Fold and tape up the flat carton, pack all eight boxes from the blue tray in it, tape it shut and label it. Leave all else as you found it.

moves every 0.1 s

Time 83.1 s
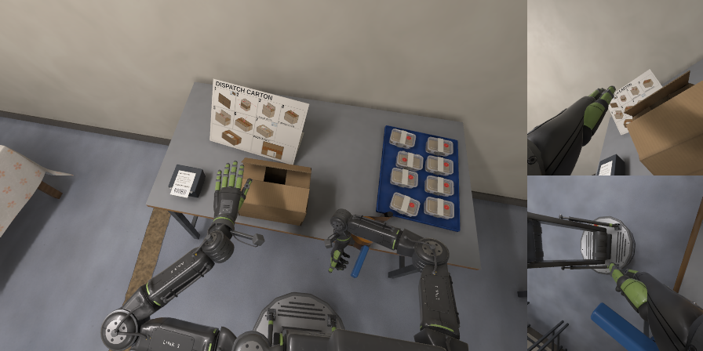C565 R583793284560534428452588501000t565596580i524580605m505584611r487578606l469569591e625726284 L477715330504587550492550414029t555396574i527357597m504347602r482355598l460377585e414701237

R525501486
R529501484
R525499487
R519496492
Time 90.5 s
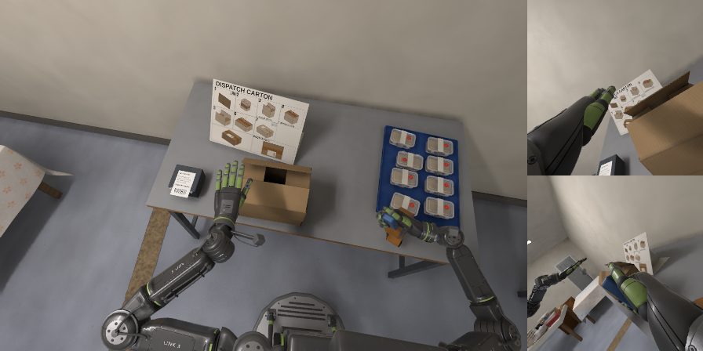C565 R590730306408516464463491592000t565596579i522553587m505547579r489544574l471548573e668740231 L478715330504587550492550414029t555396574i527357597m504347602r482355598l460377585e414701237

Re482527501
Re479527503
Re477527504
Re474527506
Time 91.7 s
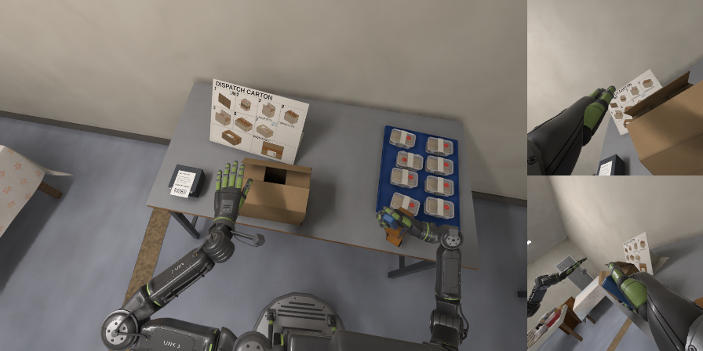C565 R590730306408516464462491592000t565596579i522553587m505547579r489544574l471548573e646763235 L478715330504587550492550414029t555396574i527357597m504347602r482355598l460377585e414701237

R500481502501502499500
R501463505502504500500
R501455513503509502500
R501455520503513505500
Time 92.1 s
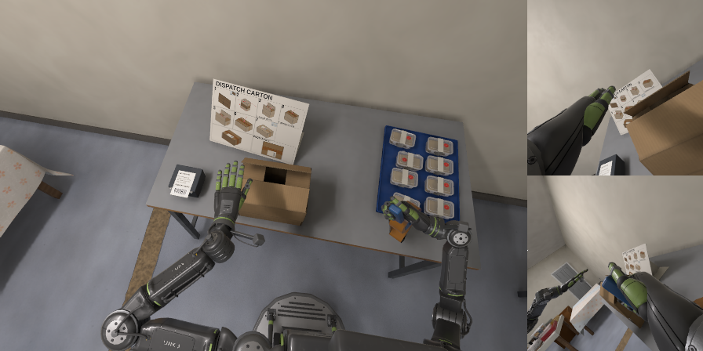C565 R590716311405513473472487595000t565596579i522553587m505547579r489544574l471548573e647760240 L478715330504587550492550414029t555396574i527357597m504347602r482355598l460377585e414701237

R501456523503515506500r500500496
R501457524503515506500
R501458524503515506500
R501458524503515506500
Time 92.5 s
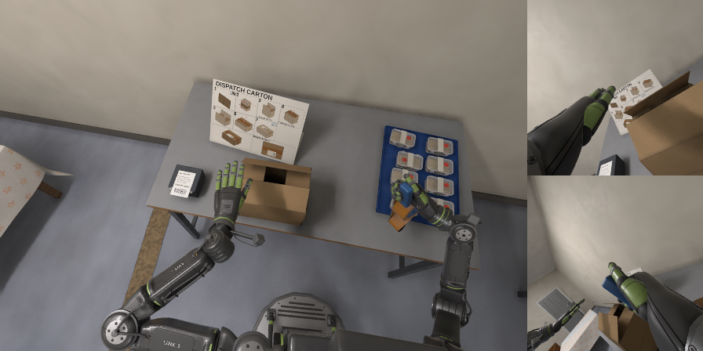C565 R590697323400503495495482598000t565596579i522553587m505547579r489544574l471548573e647756247 L478715330504587550492550414029t555396574i527357597m504347602r482355598l460377585e414701237

R500458523504516506500
R500458523504516506500
R500458523503516506500
R500458524503515506500
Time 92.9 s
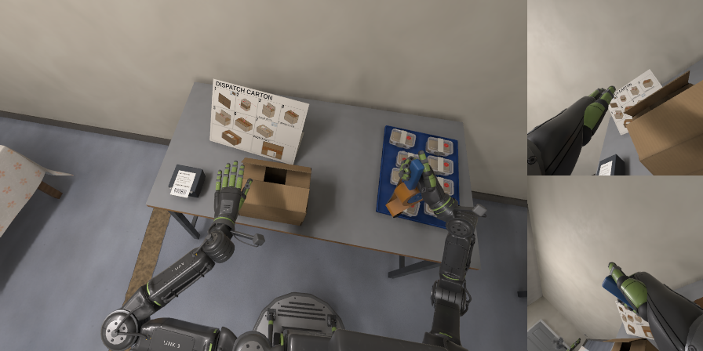C565 R590679335402492518519478596000t565596579i522553587m505546579r489544574l471548573e645750256 L478715330504587550492550414029t555396574i527357597m504347602r482355598l460377585e414701237

R500458524503515507500
R500458524502516507500r500500496
R499458524502516506500
R499460523502515506500
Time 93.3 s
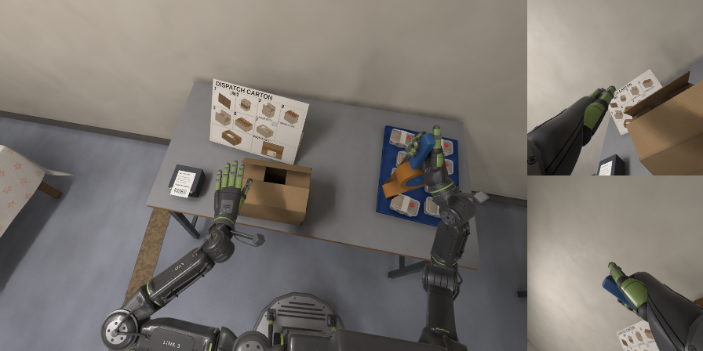C565 R590661347410480538542478588000t565596579i522553587m505546579r489544574l471548573e638743269 L478715330504587550492550414029t555396574i527357597m504347602r482355598l460377585e414701237

R499473515502510504500
R500489505
hold
R502499498499501499500
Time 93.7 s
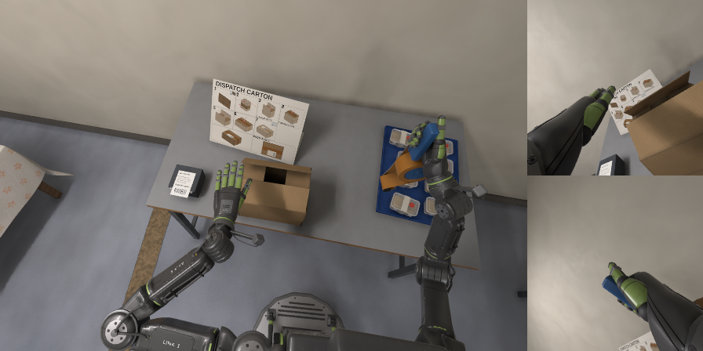C565 R590656350413477543548478585000t565596579i522553587m505546579r489544574l471548573e632741274 L478716330504587550492550414029t555396574i527357597m504347602r482355598l460377585e414701237

hold
hold
hold
hold
R502498499499500499500
